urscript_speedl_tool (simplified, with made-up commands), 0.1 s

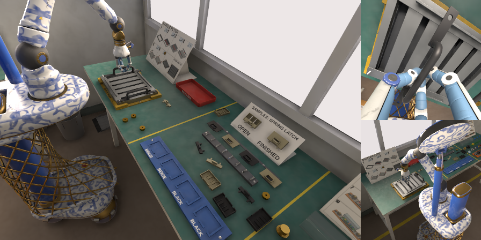R -300 572 1089, 1 100 0, 51 0 -86, 0, tips 0 -7 147, 6 4 146, -5 3 147. Base. Camera 677, 4 66 75, 100 -6 0

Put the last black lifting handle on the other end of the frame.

speedl(in_tool([-0.001, -0.077, 0.003, -0.05, 0.07, 0.00]), a=5)
rq_move(254)
set_thumb([0.000, 0.000, 0.000])
set_index([0.000, 0.000, 0.000])
set_middle([0.000, 0.000, 0.000])
set_base([0.000, 0.000, 0.00])
